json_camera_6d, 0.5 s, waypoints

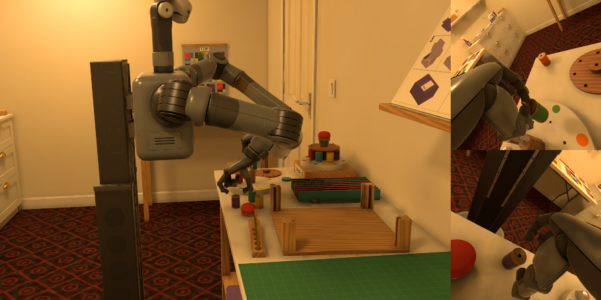R 36 150 1648, 2 98 22, -100 0 7, 30, tips 17 15 108, 27 78 109, 6 44 75, -13 40 66. L 109 34 1895, -6 96 29, 72 24 -65, 0, tips 17 -36 107, 24 -53 109, 6 -45 63, -14 -43 56. Base. Camera 560, -2 -98 -22
{"right": {"position": [0.036, 0.150, 1.648], "rotation": [-0.064, 0.216, -0.974, -0.998, 0.004, 0.066], "gripper": 0.030, "thumb": [0.017, 0.015, 0.108], "index": [0.027, 0.078, 0.109], "middle": [0.006, 0.044, 0.075], "ring": [-0.013, 0.040, 0.066]}, "left": {"position": [0.109, 0.034, 1.895], "rotation": [0.689, -0.166, 0.706, 0.722, 0.244, -0.647], "gripper": 0.000, "thumb": [0.017, -0.036, 0.107], "index": [0.024, -0.053, 0.109], "middle": [0.006, -0.045, 0.063], "ring": [-0.014, -0.043, 0.056]}, "base": [0.000, 0.000, 0.000]}

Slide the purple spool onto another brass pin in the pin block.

{"right": {"position": [0.036, 0.150, 1.648], "rotation": [-0.064, 0.217, -0.974, -0.998, 0.005, 0.067], "gripper": 0.030, "thumb": [0.017, 0.014, 0.109], "index": [0.027, 0.078, 0.109], "middle": [0.006, 0.044, 0.075], "ring": [-0.013, 0.040, 0.067]}, "left": {"position": [0.109, 0.049, 1.900], "rotation": [0.688, -0.170, 0.705, 0.723, 0.241, -0.648], "gripper": 0.000, "thumb": [0.018, -0.041, 0.105], "index": [0.023, -0.048, 0.106], "middle": [0.006, -0.045, 0.063], "ring": [-0.013, -0.043, 0.056]}, "base": [0.000, 0.000, 0.001]}
